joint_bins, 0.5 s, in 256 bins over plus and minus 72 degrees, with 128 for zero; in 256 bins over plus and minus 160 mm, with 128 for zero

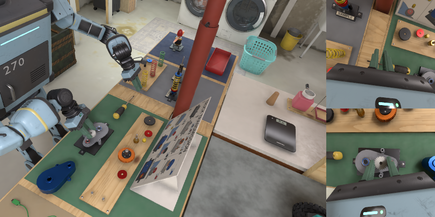R joints 82 28 -93 119 -143 81 81, 431 -45 68, 51 13 -85, 25 -97 0, 34. L joints 49 49 -39 120 -141 90 50, 491 285 116, 51 2 -86, 6 -100 1, 12. Torso joints 499. Base. Camera 841 -521 884, -17 68 -71, 91 39 16

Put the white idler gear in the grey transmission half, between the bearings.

125 128 127 126 125 126 128 51 128 128 128 128 128 128 128 29 128 128 128 128
